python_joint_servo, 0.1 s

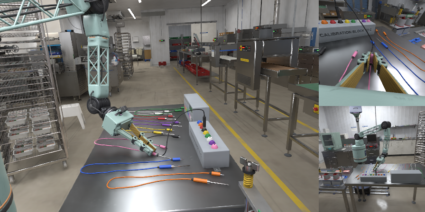R joints 30 72 118 89 -60 12, 373 -537 27, -50 -71 -50, -82 58 0, 12. Torso joints 341. Base. Camera -520 -578 473, 96 -1 -27, -3 -100 -6
arm.servo_j([0.527, 1.257, 2.063, 1.556, -1.040, 0.201])
arm.gripper.move(0.012)
torso.move(0.341)
base.move(0.000, 0.000, 0.000)

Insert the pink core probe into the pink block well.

arm.gripper.move(0.000)
